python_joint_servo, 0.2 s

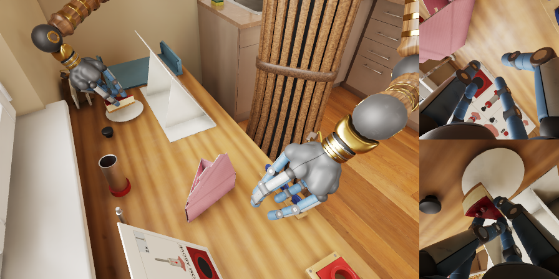R joints 81 66 -101 77 85 -94 -142, 493 -582 97, -33 28 -90, -72 54 43, 0, tips 0 27 161, 25 -1 188, -1 37 191, -26 0 188. L joints 50 23 -65 99 44 -79 -15, 706 99 125, 30 -50 -81, -71 44 -54, 70, tips 0 42 179, 27 -9 189, 0 -47 179, -32 -2 189. Torso joints 549. Base. Camera 1064 134 646, -64 -34 -69, -44 90 -4
right.servo_j([1.406, 1.147, -1.760, 1.350, 1.477, -1.646, -2.486])
right.gripper.move(0.000)
right.move_thumb(0.000, 0.027, 0.161)
right.move_index(0.025, -0.001, 0.188)
right.move_middle(-0.001, 0.037, 0.191)
right.move_ring(-0.026, 0.000, 0.188)
left.servo_j([0.878, 0.401, -1.128, 1.733, 0.767, -1.388, -0.269])
left.gripper.move(0.070)
left.move_thumb(0.000, 0.042, 0.179)
left.move_index(0.027, -0.009, 0.189)
left.move_middle(0.000, -0.047, 0.179)
left.move_ring(-0.032, -0.002, 0.189)
torso.move(0.549)
base.move(0.000, 0.000, 0.000)

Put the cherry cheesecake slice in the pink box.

right.servo_j([1.383, 1.153, -1.740, 1.360, 1.512, -1.638, -2.384])
right.move_thumb(0.000, 0.030, 0.159)
right.move_index(0.014, -0.001, 0.184)
right.move_middle(-0.001, 0.032, 0.190)
right.move_ring(-0.013, 0.000, 0.184)
left.servo_j([0.879, 0.400, -1.129, 1.735, 0.766, -1.389, -0.268])
left.move_index(0.027, -0.010, 0.189)
left.move_ring(-0.032, -0.002, 0.190)
